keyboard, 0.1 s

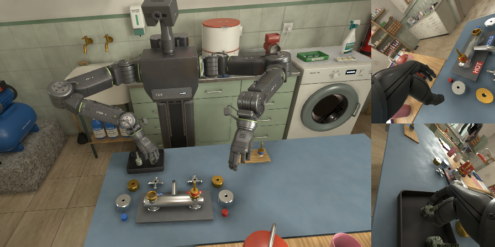R -186 702 745, 1 100 0, 77 -1 -63, 20, tips 13 20 105, 22 52 106, 5 52 105, -9 36 47, -18 35 43. L 137 550 554, 0 100 0, 41 0 91, 43, tips 13 -12 105, 20 -68 105, 5 -68 105, -9 -34 55, -18 -33 49. Base. Camera 735, -3 57 82, 100 6 0

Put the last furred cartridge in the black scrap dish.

R> r4 z2 thumb 0 -1 0 index 0 1 0 middle 0 1 0 L> d8 f3 w12 z5 index 0 -1 0
